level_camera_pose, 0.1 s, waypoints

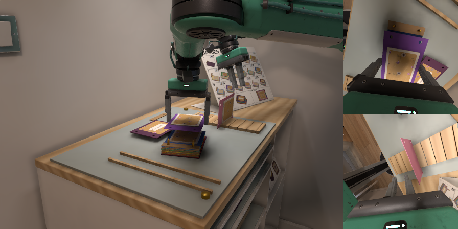R 243 179 972, 24 92 -30, -63 38 68, 22. L 47 250 781, 0 100 0, -97 0 25, 104. Base. Camera 335, 0 29 96, 100 0 0
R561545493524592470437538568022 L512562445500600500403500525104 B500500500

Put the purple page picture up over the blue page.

R561545493524592470437539567022 L511563444500600500403500525097 B500499500
